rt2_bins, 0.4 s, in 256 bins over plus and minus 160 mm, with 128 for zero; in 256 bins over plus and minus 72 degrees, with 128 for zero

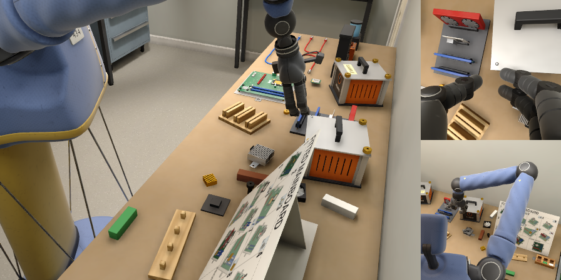R 766 -72 148, 36 8 -93, -30 -93 -20, 26, tips 0 -25 176, 15 23 178, -15 23 178. Base. Camera 463 -979 662, 4 82 -57, 100 -4 1

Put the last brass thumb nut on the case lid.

0 135 203 95 136 140 104 211 128 128 128 128 128 128 128 128 128 128 128 128
